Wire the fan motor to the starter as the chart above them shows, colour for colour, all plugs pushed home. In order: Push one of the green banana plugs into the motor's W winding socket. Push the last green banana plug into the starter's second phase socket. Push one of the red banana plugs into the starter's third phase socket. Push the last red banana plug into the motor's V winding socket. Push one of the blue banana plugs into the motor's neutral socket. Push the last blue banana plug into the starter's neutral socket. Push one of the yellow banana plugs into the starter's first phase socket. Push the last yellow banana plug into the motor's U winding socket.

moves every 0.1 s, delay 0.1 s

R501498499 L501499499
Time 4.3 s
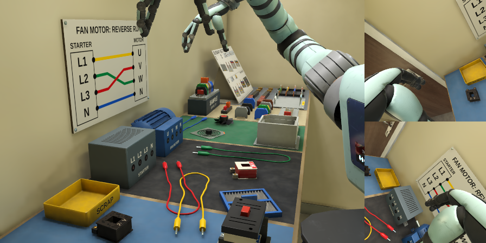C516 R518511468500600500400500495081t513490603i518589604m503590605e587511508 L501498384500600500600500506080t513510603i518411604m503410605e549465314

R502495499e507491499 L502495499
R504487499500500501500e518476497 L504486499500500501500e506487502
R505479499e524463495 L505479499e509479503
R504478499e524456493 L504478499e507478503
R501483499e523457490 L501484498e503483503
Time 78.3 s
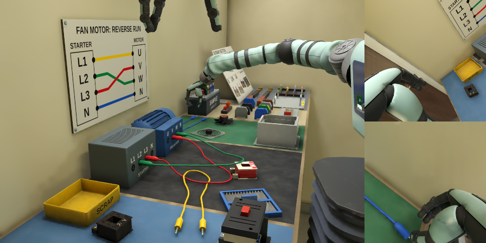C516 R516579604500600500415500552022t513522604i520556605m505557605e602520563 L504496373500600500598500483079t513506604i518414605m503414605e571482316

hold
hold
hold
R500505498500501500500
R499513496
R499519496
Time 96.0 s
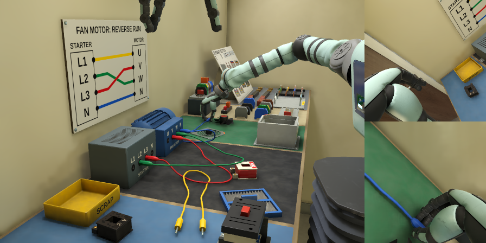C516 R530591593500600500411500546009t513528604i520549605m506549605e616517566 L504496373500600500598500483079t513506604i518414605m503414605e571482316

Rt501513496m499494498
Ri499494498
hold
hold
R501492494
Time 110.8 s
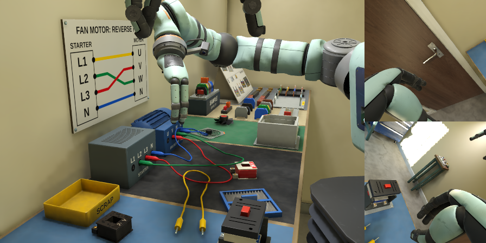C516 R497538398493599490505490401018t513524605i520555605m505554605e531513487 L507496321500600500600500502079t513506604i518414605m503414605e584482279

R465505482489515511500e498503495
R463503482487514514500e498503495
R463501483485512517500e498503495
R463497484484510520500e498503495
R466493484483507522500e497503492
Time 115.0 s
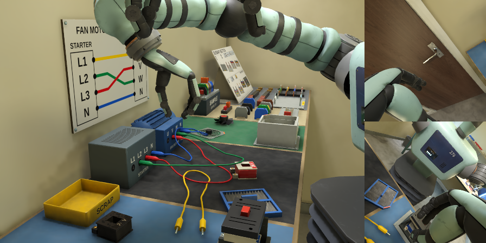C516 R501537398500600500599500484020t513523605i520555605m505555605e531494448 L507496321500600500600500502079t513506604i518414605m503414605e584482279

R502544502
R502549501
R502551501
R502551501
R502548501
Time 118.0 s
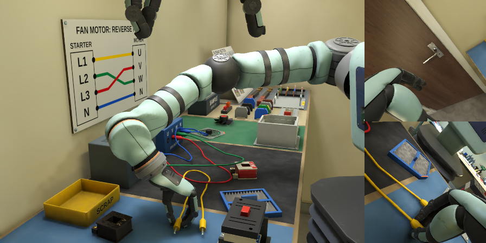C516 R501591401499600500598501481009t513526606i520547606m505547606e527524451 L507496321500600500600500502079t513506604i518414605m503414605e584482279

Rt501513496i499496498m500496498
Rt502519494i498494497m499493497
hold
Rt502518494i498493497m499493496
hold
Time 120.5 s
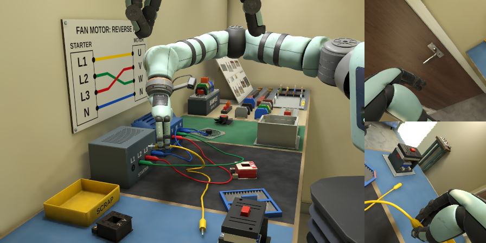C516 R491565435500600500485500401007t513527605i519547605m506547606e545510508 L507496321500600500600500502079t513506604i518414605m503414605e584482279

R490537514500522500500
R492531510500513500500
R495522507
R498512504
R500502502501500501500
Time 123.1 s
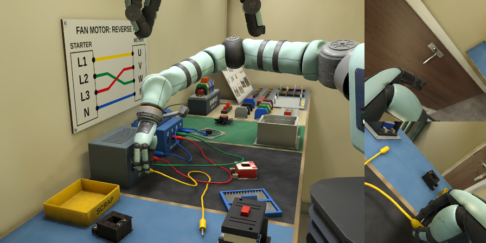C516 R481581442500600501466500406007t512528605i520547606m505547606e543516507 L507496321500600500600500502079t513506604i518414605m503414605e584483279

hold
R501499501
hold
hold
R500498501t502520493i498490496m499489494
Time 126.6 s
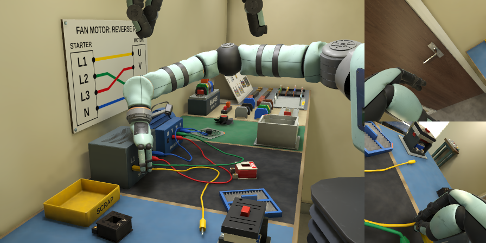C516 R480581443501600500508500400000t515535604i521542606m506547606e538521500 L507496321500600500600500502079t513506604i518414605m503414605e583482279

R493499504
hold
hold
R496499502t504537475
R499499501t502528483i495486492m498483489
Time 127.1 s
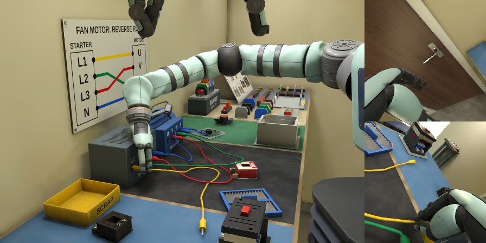C516 R480581444501600500508500400000t516536604i521542606m506547606e537521499 L507496321500600500600500502079t513506604i518414605m503414605e583482279

R501499500t499507496i498500498m499497496
R502497499t498498501i499503500m500499499
R503490497t498491501i500510500m500505499
R505481494500499500500t497485501i500515500m500510500
R509472488500495500500t497485500i499514499m500511500
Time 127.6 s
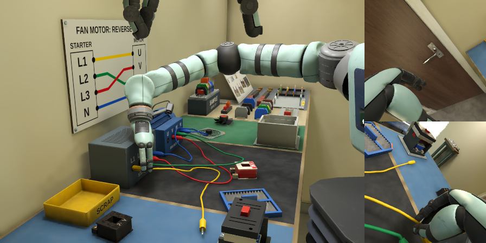C516 R481578442500600500508500400012t513527605i520552605m506552605e538519501 L506496321500600500600500502079t513506604i518414605m503414605e583483279

R514469482500490500500t499493500i500506500m500505500
R519475477500481500500t500499500i501500500
R521485474500474500500t501502500i501497500
R521493472500471500500i500498500m500499500
R521498472500470500500
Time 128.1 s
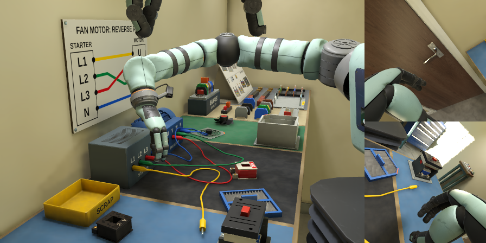C516 R491568429499600500545500411023t513521605i520557605m506557605e534513493 L507496321500600500600500502079t513506604i518414605m503414605e584483279

R522500471500470500500t500501500
R522500471500470500500
R522501472500470499500
R522503472500471499500
R522506472500471500500
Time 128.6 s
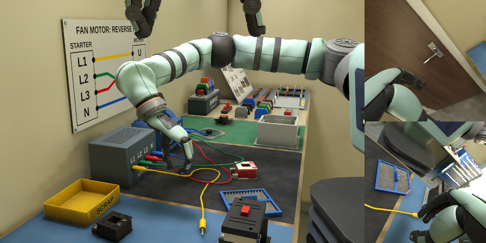C516 R502569413500600500586500450022t513522605i520557605m506557605e528512475 L507496321500600500600500502079t513506604i518414605m503414605e584483279

R521509473500471500500
R520512475500474500500
R519515477500479500500
R516515481499487501500
R512512487
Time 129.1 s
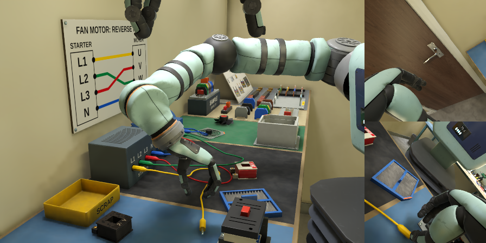C516 R511576400500600500599500489022t513522605i520557605m506557605e526514459 L507496320500600500600500502079t513506604i518414605m503414605e584483279

R507506494
R502501499500500500500
R501499501
hold
hold
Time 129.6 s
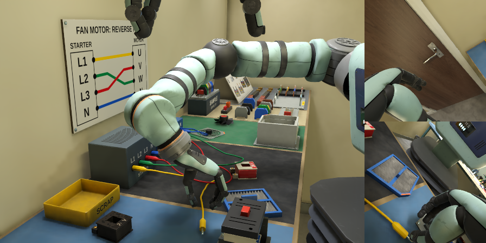C516 R513579397500600500600500491022t513522605i520557605m506557605e526516455 L507496321500600500600500502079t513506604i518414605m503414605e584482279

hold
R501498502
R501499503
hold
hold
hold
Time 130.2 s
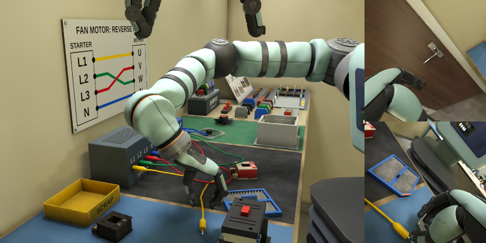C516 R513579397500600500600500491022t513522605i520557605m506557605e526516456 L507496321500600500600500502079t513506604i518414605m503414605e584482279

R502505504
R502512506
R501518507
R501521506
R502519504
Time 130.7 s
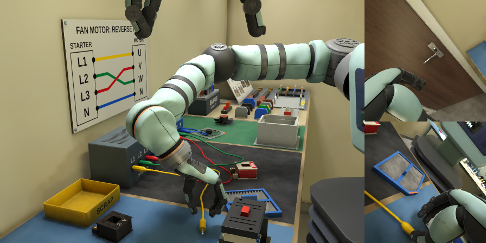C516 R513586399500600500600500491022t513522605i520557605m506557605e526519457 L507496321500600500600500502079t513506604i518414605m503414605e584482279

R501514502
R501508502
hold
hold
Rt500503500i500498500m500497500
Rt500505500i500496500m500495500
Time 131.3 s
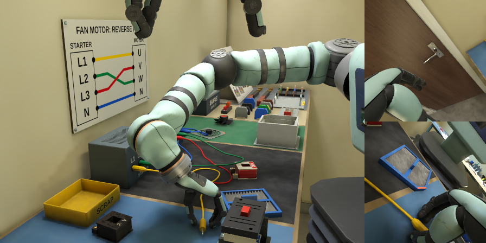C516 R513591400500600500600500491022t513522605i520557605m506557605e526523457 L507496321500600500600500502079t513506604i518414605m503414605e584482279

Ri500496500m500495500
Rt500506500i500496500m500495500
Rt500507499i500496500m500495500
Rt500508499i500496500m500495500
Rt500508499i500495500m500495500
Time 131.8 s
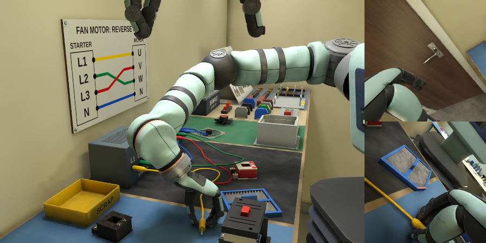C516 R513591400499600500600501491013t512525605i520551605m506550605e526523457 L507496321500600500600500502079t513506604i518414605m503414605e584483279

Rt500502499i500495500m500500499
Rt500505499i500499500m500498499
Rt501510497i499498499m499496498
Rt502516495i499496497m499493497
Rt502517494i499494497m499493497
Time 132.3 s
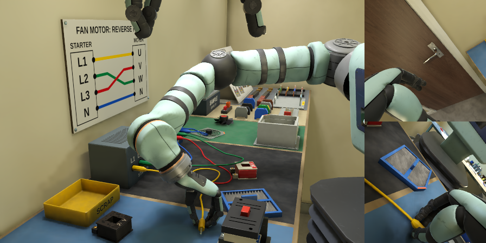C516 R513591400500600500600500491009t512526605i520548606m506548605e526523457 L507496321500600500600500502079t513506604i518414605m503414605e584483279

hold
hold
R501490503t501515495i498494498m500493497
R500479506500501500500
R498467509500504500500
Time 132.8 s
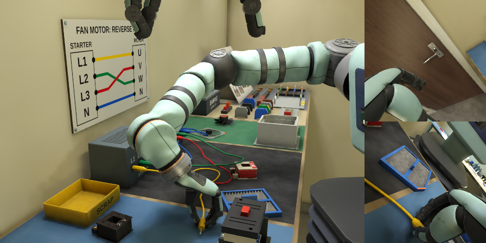C516 R513590400500600500600500491007t513528604i520548605m505548605e526522457 L507496321500600500600500502079t513506604i518414605m503414605e584483279

R498457512500508500500
R497451519500517500500
R497452527500525499500
R498464540499530499500
R499478550499531499500
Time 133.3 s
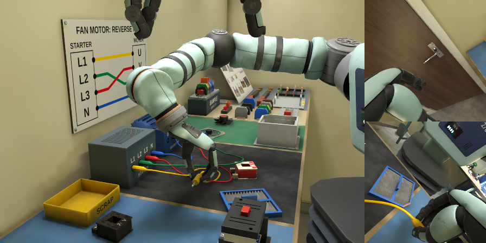C516 R511567409499600500594501466008t513528604i520549605m506548605e528510473 L507496321500600500600500502079t513506604i518414605m503414605e584482279

R500490556500531499500
R501498557501531500500e533497559
R502500557500531500500e538497554
R502500557500531499500e542496548
R502501557500532499500
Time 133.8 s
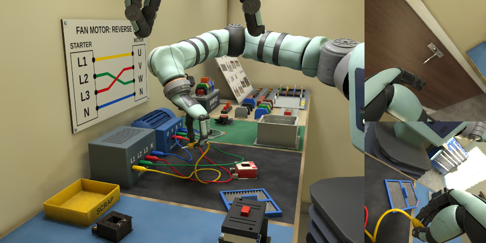C516 R511562442499600500553500415008t513528604i520549605m506548605e550507513 L507496321500600500600500502079t513506604i518414605m503414605e584482278

R501501557500532500500
R501501556501531500500
R500502556501531499500
R498509555500531499500
R496517551500529500500
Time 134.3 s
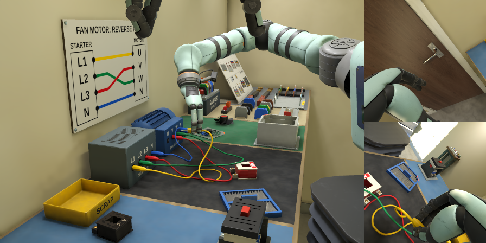C516 R512564470500600500501500400008t513528604i520549605m506548605e571504527 L507496321500600500600500502079t513506604i518414605m503414605e584482279

R494525542501522501500
R491531532501515501500
R491529521500508500500
R494521512
R498510505
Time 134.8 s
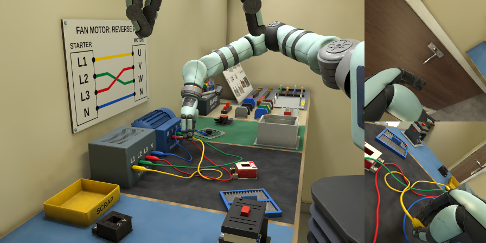C516 R508578492500600499464499407008t513528604i520549605m506548605e579506530 L507496321500600500600500502079t513506604i518414605m503414605e584482279

R500502500
hold
R502498499501500500500
hold
hold
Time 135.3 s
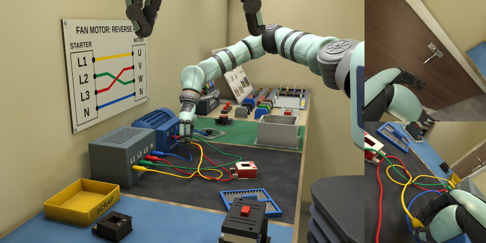C516 R507581493500600500464500407008t513528604i520549605m506548605e578508530 L507496321500600500600500502079t513506604i518414605m503414605e584482279

hold
hold
R501498499
R500498498
hold
hold
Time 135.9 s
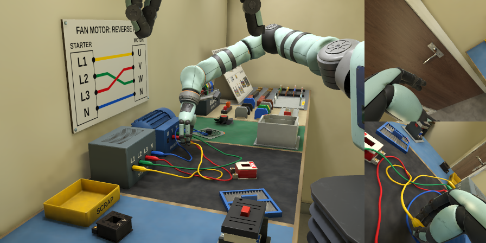C516 R507581493500600500464500407008t513528604i520549605m506548605e578508530 L507496321500600500600500502079t513506604i518414605m503414605e584482279

hold
R498498500500495500500t500514496
R495498500500491500500
R493499501500494501500
R493499502
R494498502
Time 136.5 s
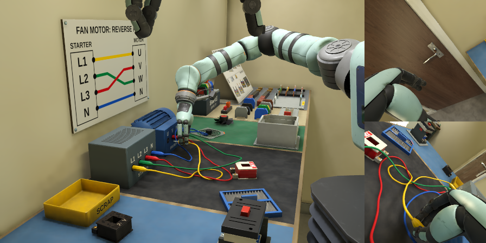C516 R505581493500600500472500404008t512528605i520549605m506548605e575509529 L507496321500600500600500502079t513506604i518414605m503414605e584482279

R495498502
R496498502
R497498501
R497498501
R498499501
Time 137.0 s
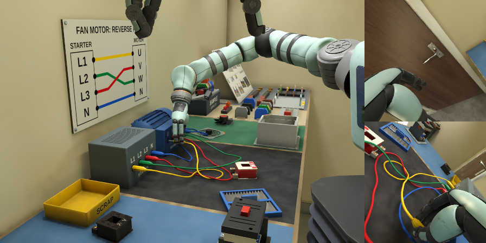C516 R501581494500600500472500404008t512528605i520549605m506548605e572511528 L507496321500600500600500502079t513506604i518414605m503414605e584482279

R499499500
R499498500
R499498501
hold
hold
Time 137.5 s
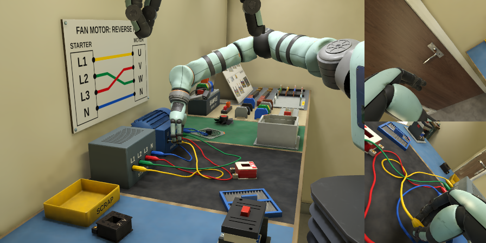C516 R500581495500600500472500404008t512528605i520549605m506548605e571511528 L507496321500600500600500502079t513506604i518414605m503414605e584482279

R500499499t501518493i499491497m499490495
R498499500t503531485i497485494m498484492
R496498501t505540475i496480490m498479487
R496498501500499500500t505540474i496479489
R495499502500497500500i496478489
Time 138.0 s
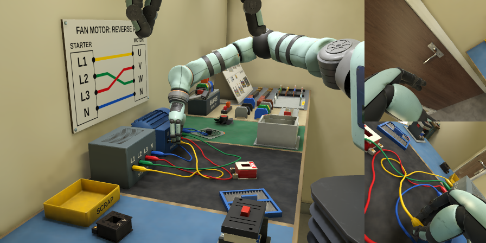C516 R499581495500600500472500404006t513529605i519548605m507547605e570511528 L507496321500600500600500502079t513506604i518414605m503414605e584482279

R494499503500495500500t504540475
R495499502500494500500
R497498502500495500500t502532483i496483492m499483490
R499499501500497501500t499512496i498494498m500494497
R501499500t499500500i498501500m500501500
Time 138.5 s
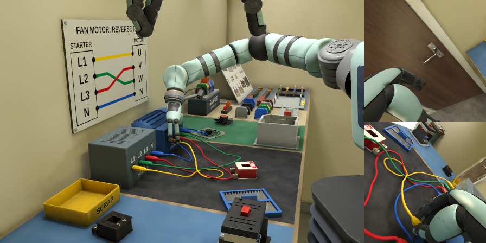C516 R497581496500600500480500402006t516529605i525548605m505546605e567513526 L507496321500600500600500502079t513506604i518414605m503414605e584482279

R503499499t498500499i497502500m500502500
R504499499501499500500t498499499i499502500m500502500
R506499499500495500500t499499499i499502500m500503500e496496498
R508499498500491500500t499497500i499504500m500505500e494497497
R509499497500489500500t499498500i499503500e496501498
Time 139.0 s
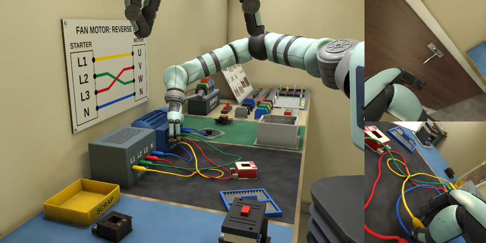C516 R499581495499600500486500401012t514526604i521552606m505550605e567511526 L507496321500600500600500502079t513506604i518414605m503414605e584482279

R510499498500488500500t499502501i499495500m500496500e498503499
R508499499500489500500t499505500m500495500e495504498
R504499499500490499500t499505500i499493500m500495500e493503496
R501499499500493499500t500506500i500493500m500494500e491502495
Rt500501500i500493499
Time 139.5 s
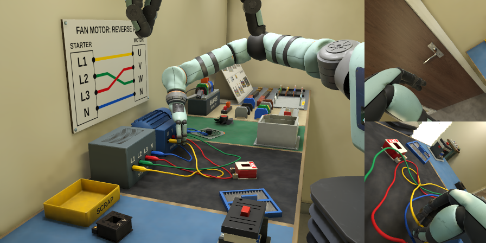C516 R502581494500600500506500400007t513528605i520548606m505547605e565512525 L507496321500600500600500502079t513506604i518414605m503414605e584482279

Ri500491498m500494500
R500499501t500512496i498491497m500495497
R499499502t502529488i495485494m499488493
R498499502t505541476i492479489m498482487
R496499502t505542472i492476487m498479485
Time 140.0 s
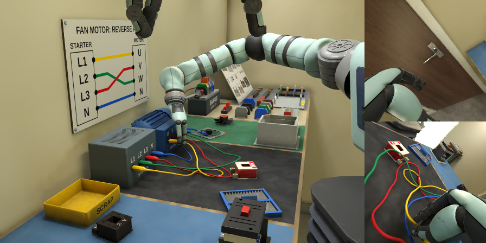C516 R502581494501600500508500400001t514531605i520544606m504545606e564513525 L507496321500600500600500502079t513506604i518414605m503414605e584482279

R494499503
R494498503
R493498503t504539473
R492499504m497477485
R492499504t504539473
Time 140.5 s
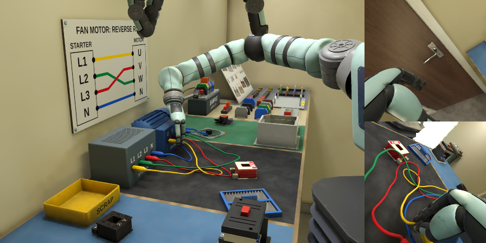C516 R501581495501600500508500400000t516534604i521543606m506546606e563513524 L507496321500600500600500502079t513506604i518414605m503414605e584482279

R494499503
R494499503
R494499503
R494499503
hold
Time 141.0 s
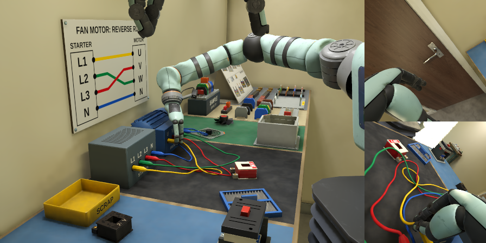C516 R500581495501600500508500400000t517534604i521543606m506547607e562514523 L507496321500600500600500502079t513506604i518414605m503414605e583482279

hold
R497499502t502535477i492479489m497478486
R500499501t499519490i496491495m498489492
R502499500t497498499i499506499m499503497
R503497499t497498501i499502500m500500499
R504490498t497492501i499506499m500504500
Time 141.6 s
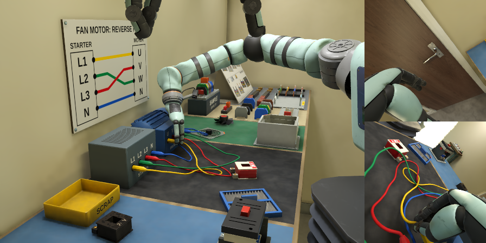C516 R500581495501600500508500400001t516534603i521546606m505548606e563513524 L507496321500600500600500502079t513506604i518414605m503414605e583482279

R505481498t497486501i499511499m500510500
R509470497t497481500i499518498m500517499
R513463497t499485500i500515500
R520460497t500492500i500508500m500508500
R526460498500500500500t501498500
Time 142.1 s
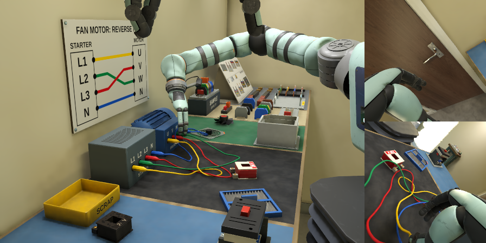C516 R505568494500600500507500400039t512514605i520565605m506565605e571505527 L507496321500600500600500502079t513506604i518414605m503414605e584482279

R531462499
R534465499
R532468499
R529472499
R522478499
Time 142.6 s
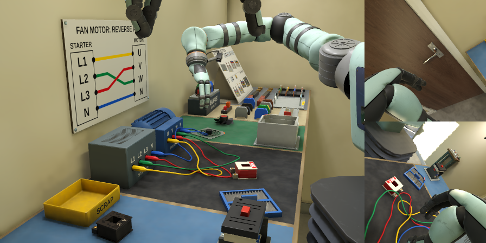C516 R521549493499600501507501400041t513513605i520566605m506566605e589498530 L507496321500600500600500502079t513506604i518414605m503414605e584482279

R515485499
R508492499
R503497500
hold
hold
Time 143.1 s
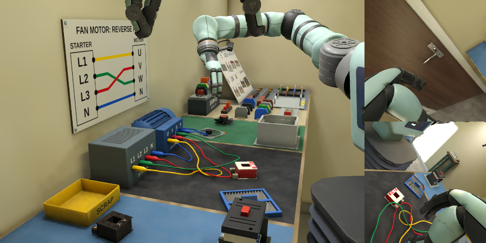C516 R527544493500600500507500400041t513513605i520566605m506566605e593497531 L507496321500600500600500502079t513506604i518414605m503414605e584482279

hold
hold
hold
hold
hold
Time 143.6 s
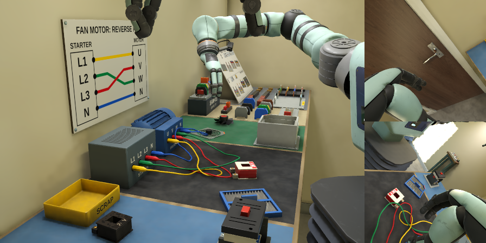C516 R527544493500600500507500400041t513513605i520566605m506566605e593497531 L507496321500600500600500502079t513506604i518414605m503414605e584482279

hold
hold
hold
hold
hold
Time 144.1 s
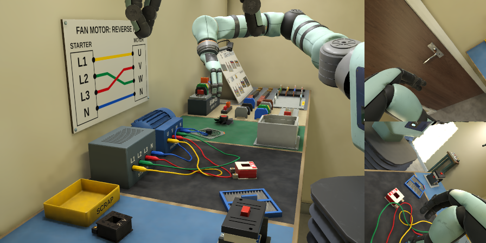C516 R527544493500600500507500400041t513513605i520566605m506566605e593497531 L507496321500600500600500502079t513506604i518414605m503414605e584482279

done
